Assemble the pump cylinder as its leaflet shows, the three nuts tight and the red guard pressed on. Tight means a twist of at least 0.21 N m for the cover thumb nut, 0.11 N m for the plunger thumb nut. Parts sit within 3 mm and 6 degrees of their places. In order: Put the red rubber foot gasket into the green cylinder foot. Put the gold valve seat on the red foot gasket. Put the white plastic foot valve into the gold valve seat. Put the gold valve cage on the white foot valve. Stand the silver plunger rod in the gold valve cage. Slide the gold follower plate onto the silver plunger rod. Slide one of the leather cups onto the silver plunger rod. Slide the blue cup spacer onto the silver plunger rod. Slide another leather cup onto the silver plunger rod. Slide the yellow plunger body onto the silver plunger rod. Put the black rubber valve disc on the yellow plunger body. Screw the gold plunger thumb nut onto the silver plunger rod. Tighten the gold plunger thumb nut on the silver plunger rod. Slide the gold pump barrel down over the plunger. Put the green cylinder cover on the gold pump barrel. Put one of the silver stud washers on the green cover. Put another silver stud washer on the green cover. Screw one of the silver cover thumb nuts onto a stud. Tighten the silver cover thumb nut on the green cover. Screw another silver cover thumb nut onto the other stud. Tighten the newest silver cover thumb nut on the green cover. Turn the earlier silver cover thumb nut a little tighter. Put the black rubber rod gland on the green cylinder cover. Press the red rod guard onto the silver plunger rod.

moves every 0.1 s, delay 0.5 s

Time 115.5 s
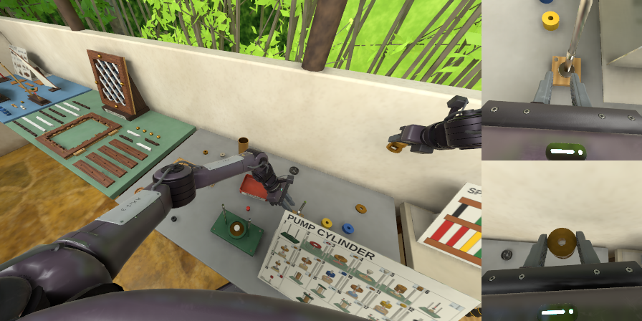C548 R636595357524571566594500465043e628550236 L553665328562571466452500413026e456587306

L503504491
L505506488e506500499
L507506488
L508506490
L508506492
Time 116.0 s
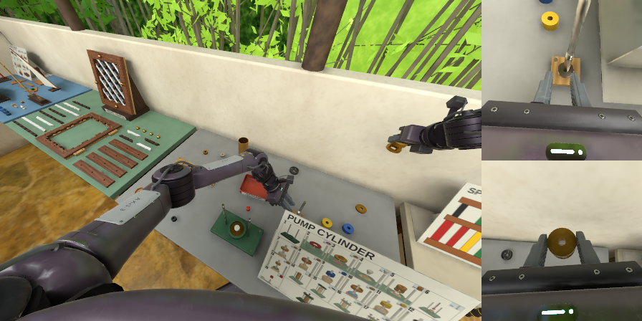C548 R636595357524571566594500466043e628550236 L553664328562571466452500412026e455587306

L507505494
L506503495
L502501497
hold
L498499498
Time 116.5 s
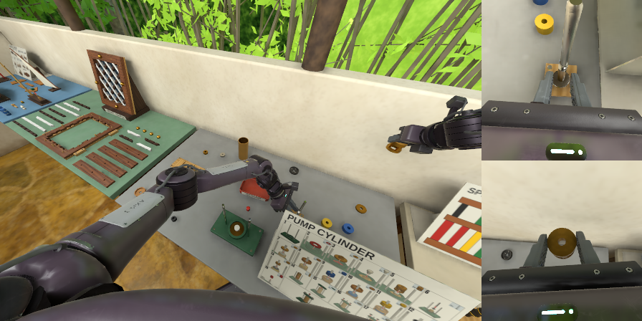C548 R636595357524571566594500465043e628550236 L557668323562571466452500413026e457589305

hold
L499499498500500500474
hold
hold
hold
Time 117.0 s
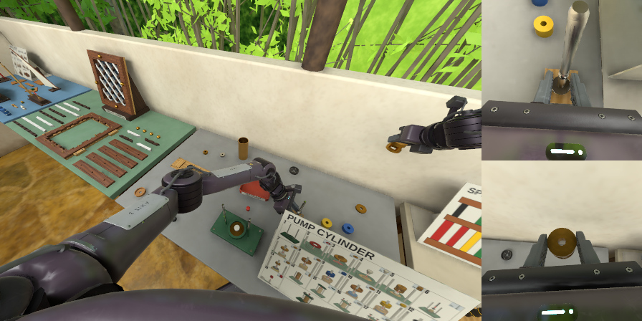C548 R636595357524571566594500465043e628550236 L559670322562571466452500413026e460589304

hold
hold
L498497499
L498492499
L498486499
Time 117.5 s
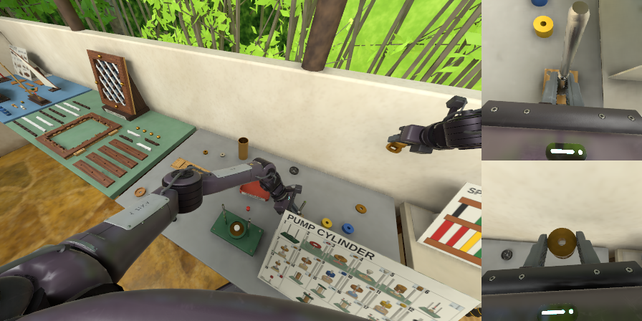C548 R636595357524571566594500466043e628550236 L560670321561571466452500413011e461589304

L495484502500498499500
L491485507500496499500
L483485514500492500500
L476484521500488500500
L467485526500485499500
L461485528500482499500
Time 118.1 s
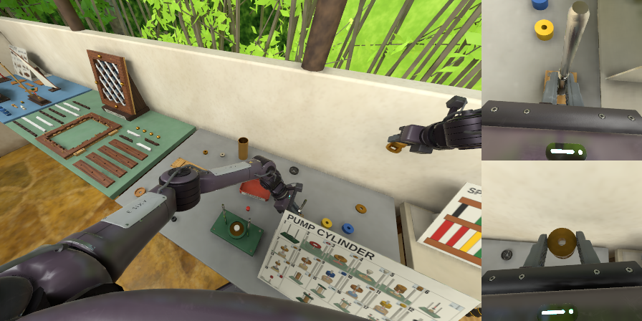C548 R636595357524571566594500466043e628550236 L559666322562571466452500412011e459588304

L457486527500480500500
L455487524500479500500
L453488521500479499500
L452490519500478499500
L450492516500477500500
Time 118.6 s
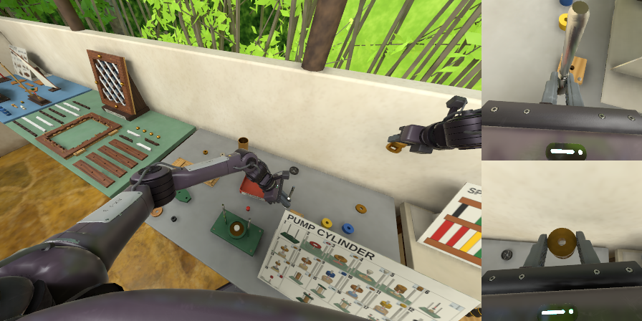C548 R636595357524571566594500466043e628550236 L547659333568571481472500404011e441589306

L449494513500476500500
L447495511500475500500
L446496508500474500500
L446498505500473499500
L445500502500472499500
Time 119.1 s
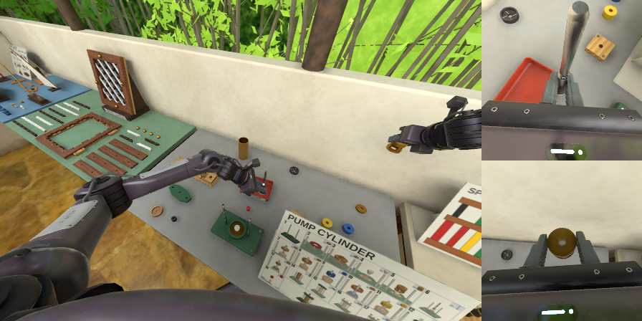C548 R636595357524571566594500466043e628550236 L521653346570571510514500401011e413591299

L444500500500471500500
L445502498500470500500
L445503496501470500500
L444505494501469500500
L445507493500468500500
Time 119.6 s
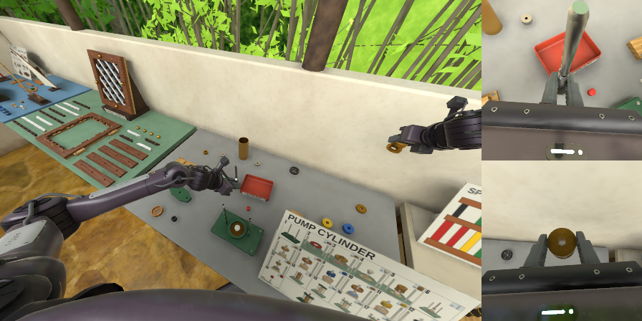C548 R636595357524571566594500466043e628550236 L492651352556571542561499420011e391589283

L448507493500469500500
L454507493500472501500
L461507494500476501500
L472506496500483500500
L482504497500489500500
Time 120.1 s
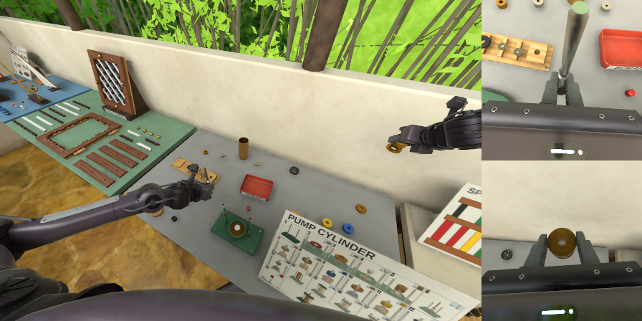C548 R637595357524571566594500466043e629550237 L461653350523571567595499468011e378583268

L491501498
hold
hold
L500500499500500500500
hold
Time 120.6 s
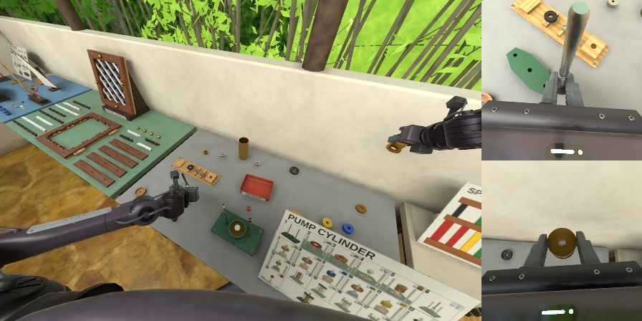C548 R637595357524571566594500466043e629550237 L440657348492571570599500512011e376581263

B496505496
B488514490
B480523484
L495498495 B473531478
B467538473
B463543469
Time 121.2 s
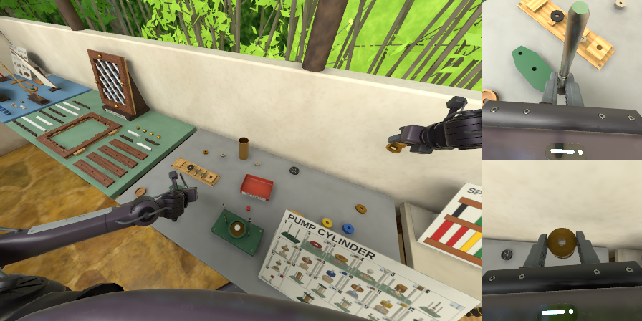C548 R637595357524571566594500466043e629550237 L439657348490571570599500514011e376581263

R499499499 B461546467
B460547467
B461546467
B464543469
B468538472
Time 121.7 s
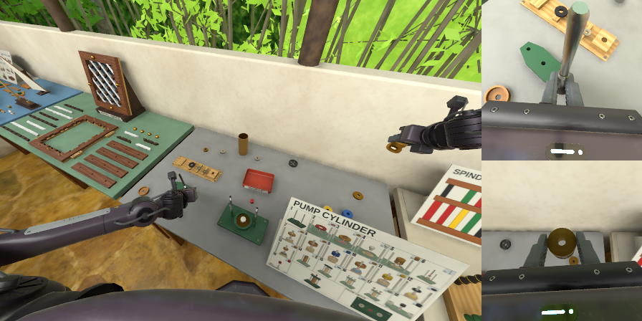C548 R636595357524571567594500466043e628550236 L438657347490571570599500514011e374580262

B473532477
B479524483
B487515490
B495506496
hold
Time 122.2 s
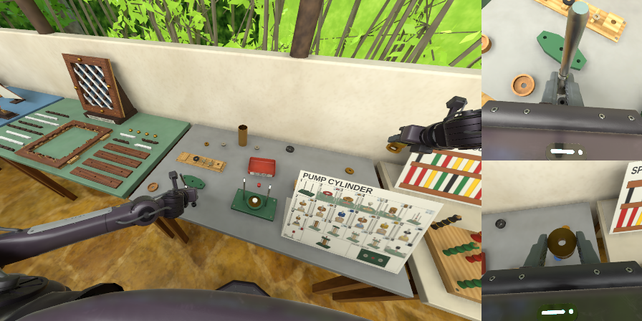C548 R637595357524571567594500466043e629550237 L439657348490571570599500514011e376581263

hold
hold
hold
hold
hold
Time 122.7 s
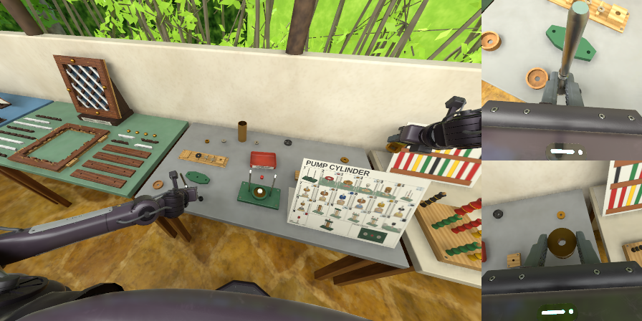C547 R637594358525570567594500465043e630550238 L440657348490571570599499514011e377582264

hold
hold
hold
R493498496
R484497493500499500500 L499499498
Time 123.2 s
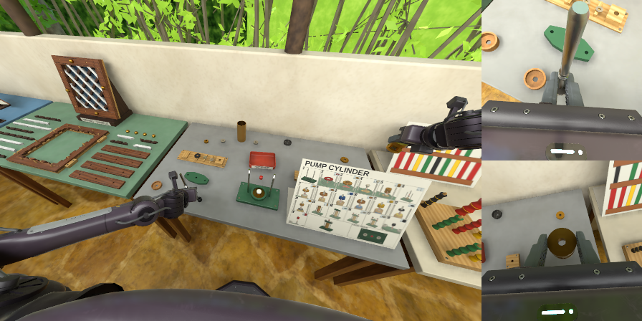C548 R636595357524571567594500466043e629550236 L439657347490571570599500514011e376581263

R474496490500498500500
R465497489500497500500
R456497491500497500500
R449497492500497500500
R446497494500496500500
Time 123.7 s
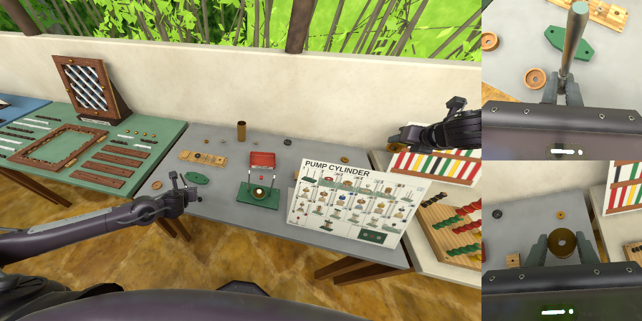C548 R635595357524571566594500466043e628550236 L439657347490571570599500514011e375581262

R446498495500496500500
R447499496500496500500e495490524
R447499496500496500500
R447500495500497500500
R447503495500497500500
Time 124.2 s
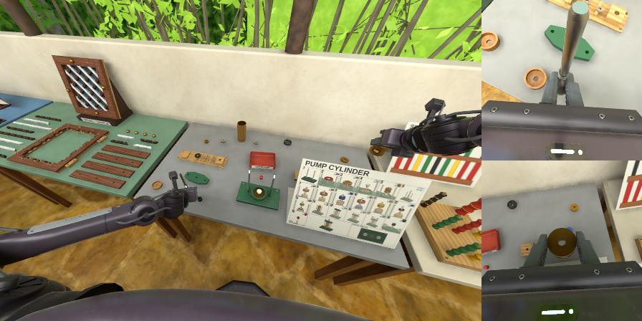C548 R615594353521571568595500470043e629550237 L439657348490571570599500514011e376581263

R448505494500496500500
R449507492500496500500e484490534
R450511489500496500500e481491535
R451514487500496500500e477490536
R453518485500496500500e472482535
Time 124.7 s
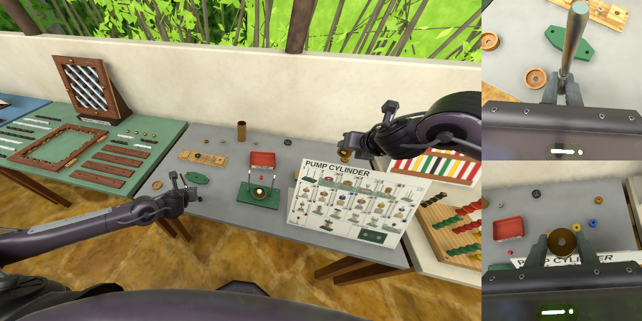C548 R585594351516571569597500477043e626546249 L439657348490571570599500514011e376581263

R456522484500496500500e469483534
R461528484500497500500e471500533
R464533483500497500500e470512533
R467536485500496500500e470516530
R470539488500496501500e473519525
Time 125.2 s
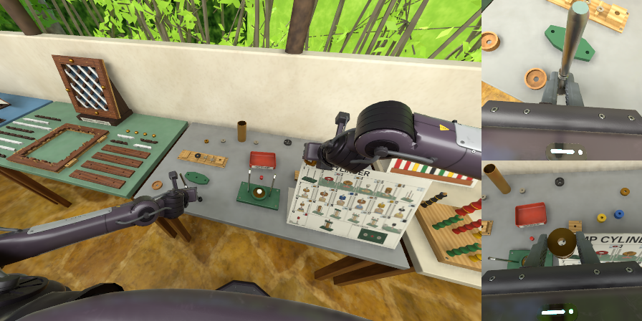C548 R557600346511571570599500484043e616541269 L439657347490571570599500514011e376581263

R475543491500496501500
R479545495500496500500
R483546501501497500500
R485546505501497500500e485522508
R489541507500497500500e487513508
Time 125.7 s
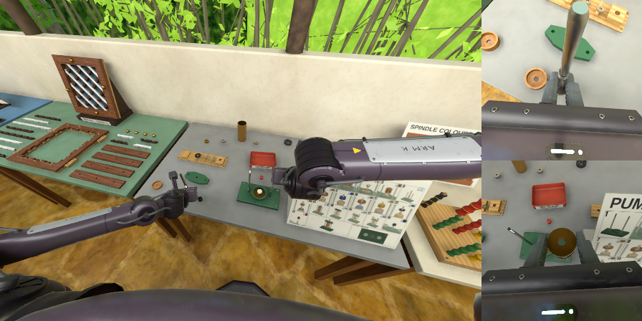C548 R535617338507571570600499491043e599540287 L439657347490571570599500514011e376581263

R493534509500497500500
R496524508500497501500
R499514505
R501505502
hold
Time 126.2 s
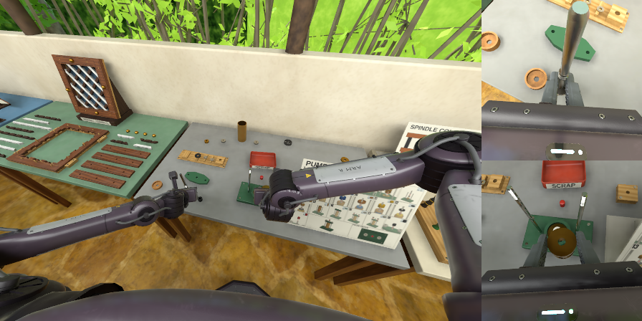C548 R523643338502570571600500497043e588555295 L439657347490571570599500514011e376581262

hold
hold
R501499500
R501499503
R501499507
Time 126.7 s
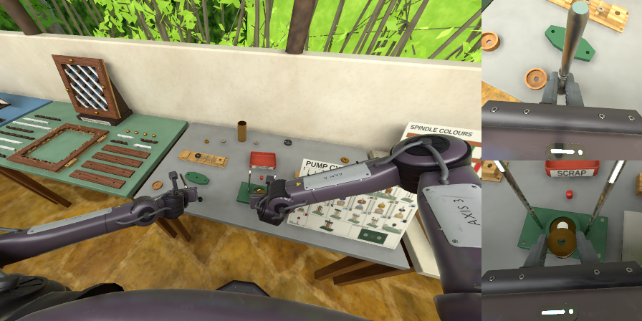C548 R520656342499571571600500501043e584558297 L440657347490571570599500514011e376581262

R501499513
R501499518
R501499519
R501500516
R501502510
R501505504
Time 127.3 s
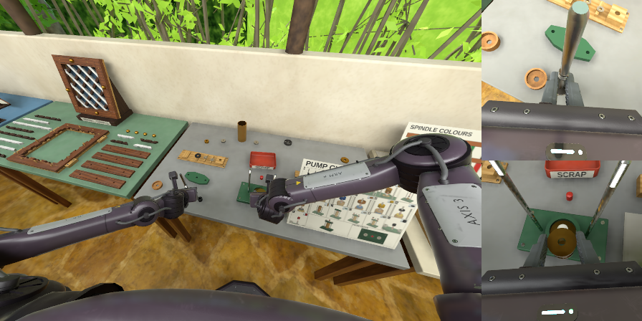C548 R521656344499571571600500501043e584557297 L439657347490571570599500514011e376581262

R501507500
R501507498
R501506498e500508499
R501506499e501510498
R501506499e502510498
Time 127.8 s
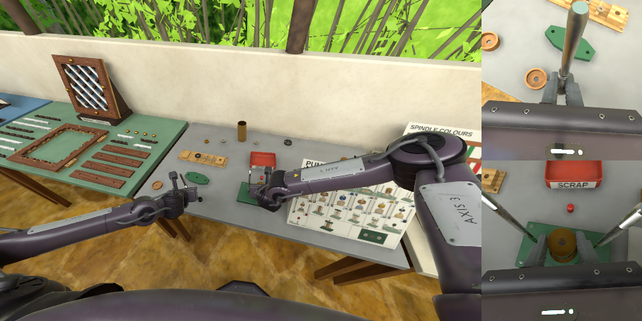C548 R521657353499571571600500501043e582557298 L440657347490571570599500514011e376581262

R501506498
R501505499500500500515
R500502499500500500507
hold
hold
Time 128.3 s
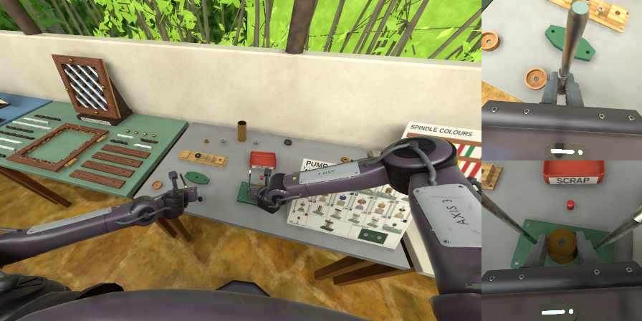C548 R521661354499571571600500501043e582560298 L440657347490571570599500514011e376581262

hold
hold
hold
hold
hold
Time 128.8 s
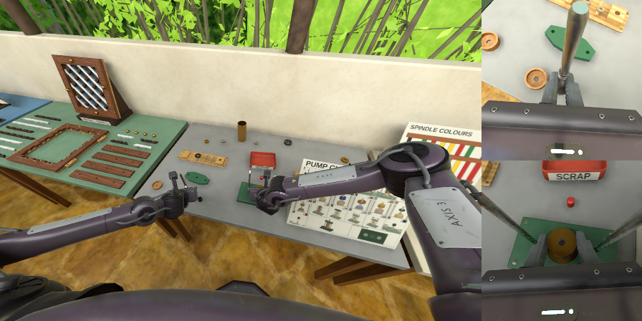C548 R521664354499571570600500501043e582562298 L440657347490571570599500514011e376581262

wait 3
R503500498
R504500498
hold
R501499498
hold
hold
R501495493 L508498498500502500500
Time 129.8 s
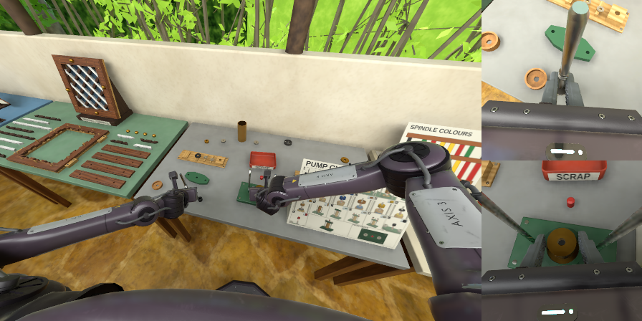C548 R521664353499571571600500501050e582562298 L440657347490571570599500514011e376581262

R501490487 L517497498500504500500
R502485482 L529496497500507500500
R503481477500502500500 L540495496501510500500
R508471476500504500500 L549495496501512500500
R514463477500505500500 L554495496500513500500
R521458482501506500500e520494489 L557494496500513500500
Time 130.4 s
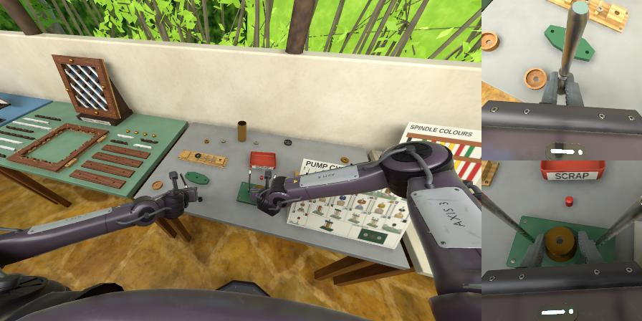C548 R522663352499571570600500501050e583562297 L441657347491571570599500513011e377582263

R527455488501507499500e518490491 L557494496500514500500
R530454494500507499500e518485489 L556495496500514500500
R533456499500506500500e522477485 L556494496501514500500
R536458504500506500500e522467482 L556494496501514500500e530517519
R537459507500506499500e521462478 L555494496500513500500e532511518
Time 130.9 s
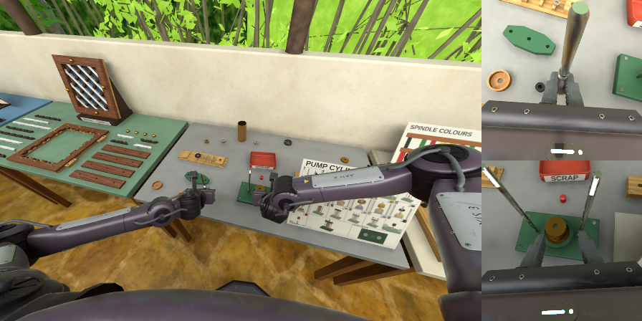C548 R525650341502571570600500496050e592560293 L463655346505571570600500494011e383590269

R538462511500506499500e521465474 L550495497500512500500
R540467514499506500500e524480469 L542497497500511500500
R541469518500505500500e524493469 L530496498500508499500
R542473521500504500500e521498471 L519497499500505499500
R543478524500504500500 L509499499
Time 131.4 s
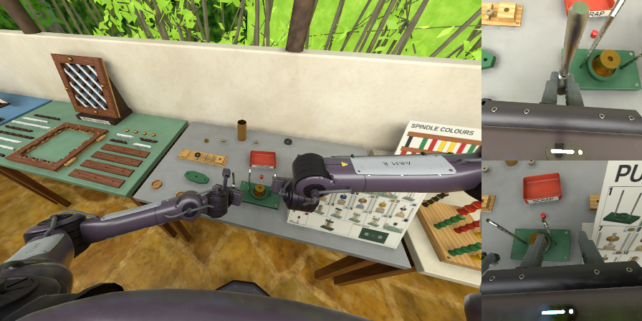C548 R541625338511570570599500485050e603548285 L495651345523571567595500467011e397600279

R543482526500504500500
R542487528500504500500
R542492530501504499500
R543498530501503499500 L499499499
R541503530500503500500
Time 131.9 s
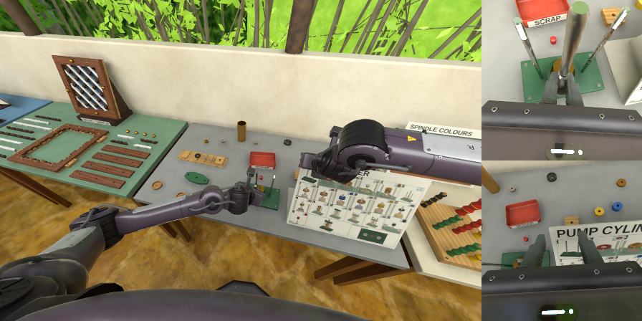C548 R564608348517571568597500475050e616539268 L515651344534571562587500451011e410605285

R537507526500503500500
R531509521501502500500
R521508515
R513505508501501499500
R505502503
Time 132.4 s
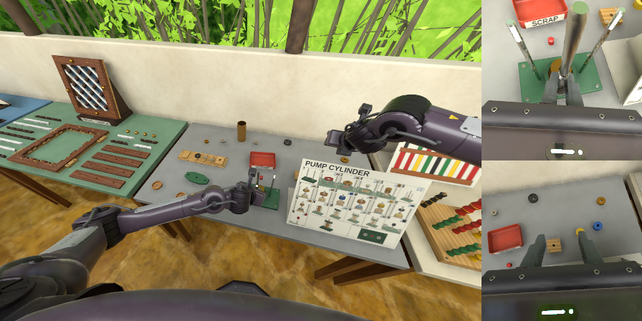C548 R588603364522571567595500469050e621541261 L516651344535571562587500451011e410605285

hold
R498500499500500500500
hold
R498499498
hold
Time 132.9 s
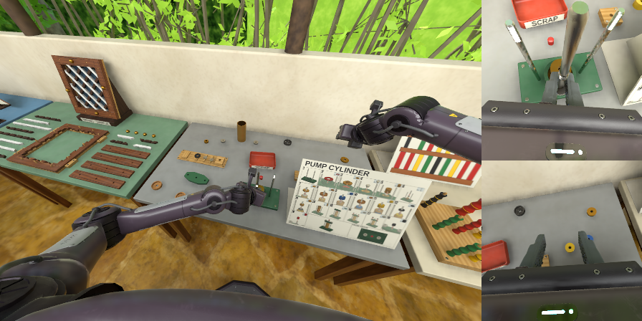C548 R604607375525571566594500465050e620544262 L516651344535571562587500451011e410605285

hold
L500499499
hold
hold
hold
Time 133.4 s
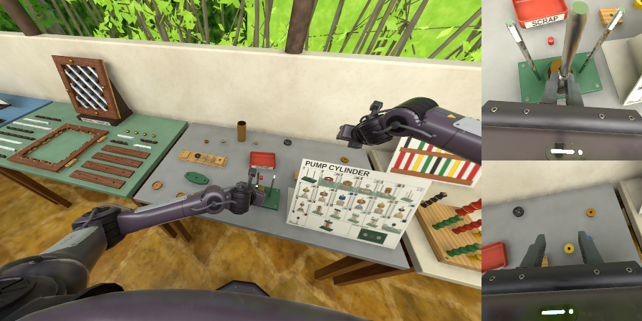C548 R604607376525570566594500465050e620544262 L516651344535571562587500451011e410605285

L502499505
L505499512
L508499517
L509500518
R499499499 L507502514
L503505507
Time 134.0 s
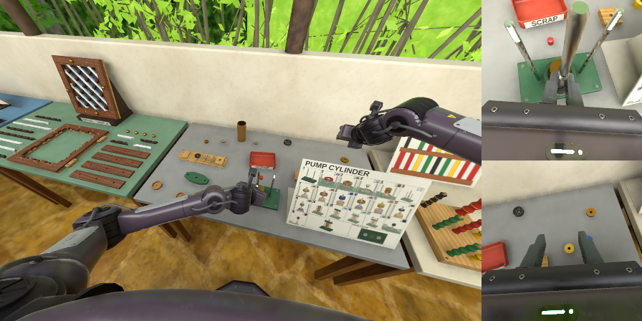C548 R604607376525570566594500465050e620544262 L516651344535571562587500451011e410605285

L500506502
L499507499
L498508499
L499507500500500500514
L499504499500500500511
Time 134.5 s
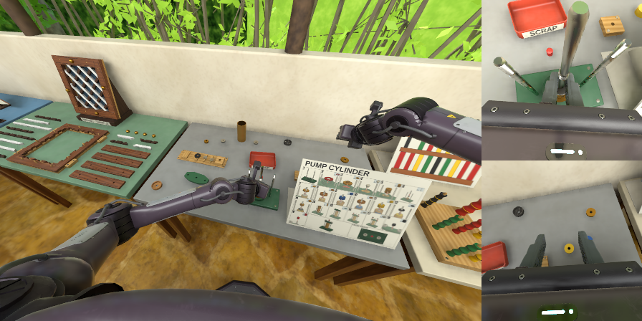C548 R604607375525570566594500465050e620544262 L520652352534571562587500451011e417606288

hold
hold
hold
L499499499
hold
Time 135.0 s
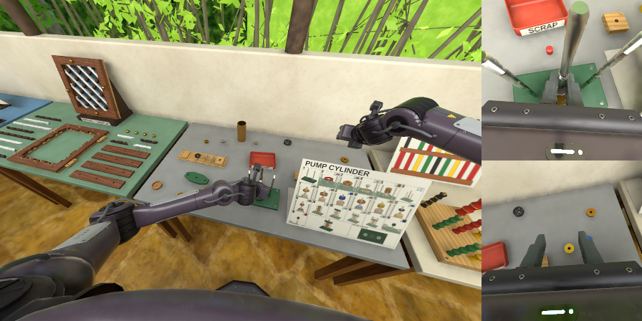C548 R604607376525570566594500465050e620544262 L521657353535571562587500451011e418606289

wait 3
L496495495
L493491490
L492489486
L489489486500499500500
L482492489500497500500
